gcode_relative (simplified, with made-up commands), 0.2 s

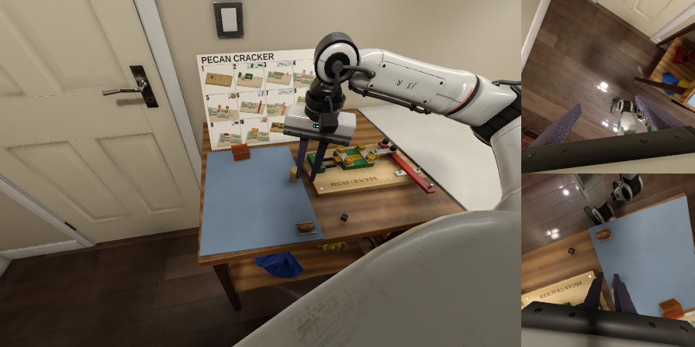R 380 -306 92, 0 1 -100, 74 68 1, 23. L 347 349 190, 0 0 -100, 33 -94 0, 128. Base. Head -29 46. Camera 140 -40 445, 61 -34 -72, -49 -87 0

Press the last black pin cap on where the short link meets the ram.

T1 G91 G1 X-24.2 Y-10.5 Z-10.0 A-0.2 B-0.2 C14.2 S30.9
